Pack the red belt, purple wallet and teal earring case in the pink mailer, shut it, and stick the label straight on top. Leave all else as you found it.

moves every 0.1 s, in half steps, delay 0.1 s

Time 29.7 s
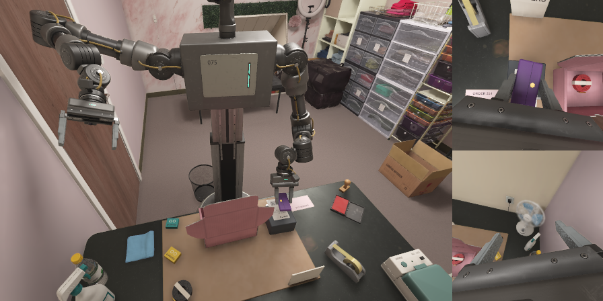C541 R408592360514550414418457462110e349539456 L558700396504589455400500492049e595664476

L400496539500490500500e455514482
L395502520500490500500e442514462
L396510501502490501500e437510442
L398516480502492501500e439502421
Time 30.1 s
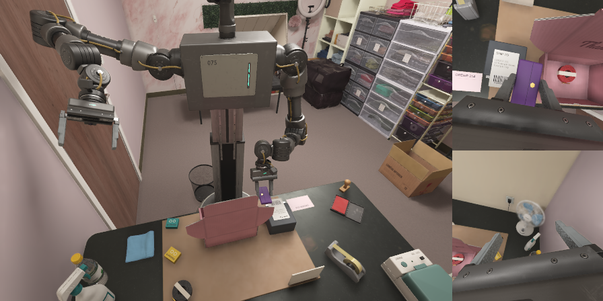C541 R408592360514550414418457462110e350539456 L537700401507589455401500484049e584666468

L400522464502492501500e440494403
L405528451500494500500e445484391
L406530445499494502500
L410528446501494503500
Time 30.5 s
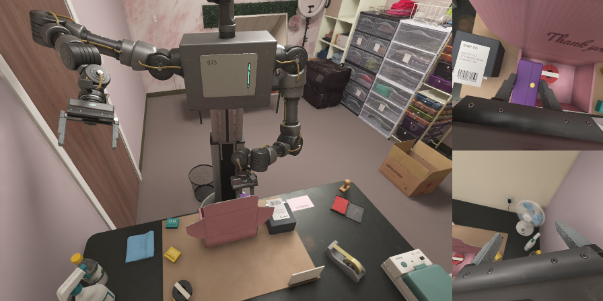C541 R408592360514550414418457462110e349539456 L519705393510589455402501480049e575665452

L417526449502494501500
L434522460
L452516470499498502500
L476508486
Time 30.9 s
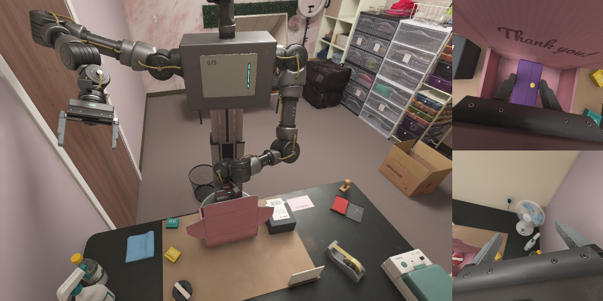C541 R408592360514550414418457462110e350539456 L502711383512589456403501476049e563655427

hold
hold
hold
hold
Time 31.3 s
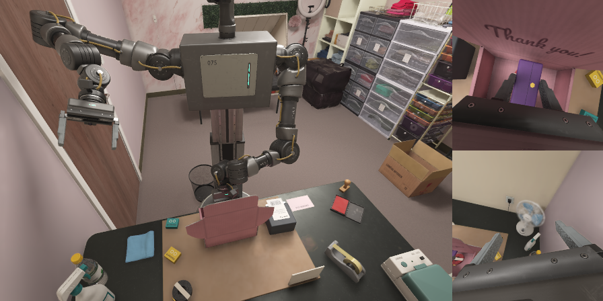C541 R408592360514550414418457462110e349539456 L501711382511589456403500476049e562654426

L499516497
L500534496
L502552494
L502564494
